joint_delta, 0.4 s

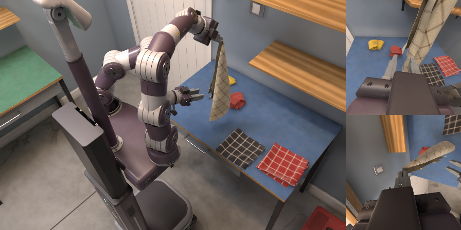R joints -21 -3 5 97 -29 45 125, 496 -101 1348, 69 -10 -72, -72 -5 -69, 1. L joints -42 34 26 128 24 -75 3, 439 -37 1027, 89 -28 -37, -30 -95 0, 33. Torso joints 777. Base. Camera -303 -723 2066, 41 50 -76, 70 -71 -9

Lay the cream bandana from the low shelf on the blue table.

R497505499494496508510499 L469503489488560524498503 B500500500
